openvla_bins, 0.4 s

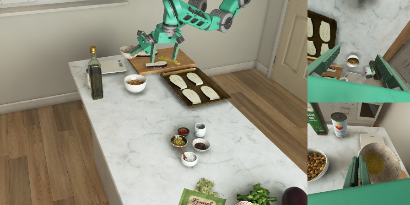R -138 -279 1919, -80 53 27, -34 -78 52, 6. L 44 -203 1508, -14 80 58, -89 15 -43, 104. Base. Camera 960, 2 -84 -55

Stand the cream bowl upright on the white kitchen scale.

60 134 140 128 119 121 1 128 128 128 128 128 128 255 128 128 128
